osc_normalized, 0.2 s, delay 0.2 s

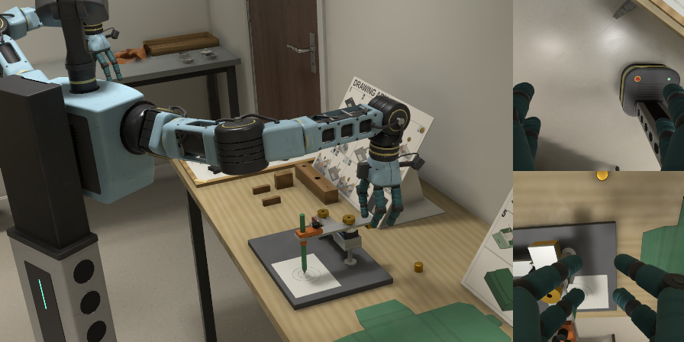R 274 -637 155, -7 6 -100, -56 -83 -1, 28, tips 18 -22 131, 19 22 131, -19 22 131, -19 -22 131. L 406 426 290, 0 0 -100, 0 -100 0, 112, tips 19 66 131, 19 -66 131, -19 -66 131, -19 66 131. Base. Camera -816 -1293 830, 68 61 -40, 64 -76 -8

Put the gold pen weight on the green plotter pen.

[0.122, -0.057, -0.230, 0.000, 0.000, 0.000, 0.50, 0.000, 0.000, 0.000, 0.000, 0.000, 0.000, 0.000, 0.000, 0.000, 0.000, 0.000, 0.000, 0.000, -0.002, 0.001, 0.003, 0.000, 0.000, -1.00, 0.000, 0.000, 0.000, 0.000, 0.000, 0.000, 0.000, 0.000, 0.000, 0.000, 0.000, 0.000, 0.000, 0.000, 0.000]
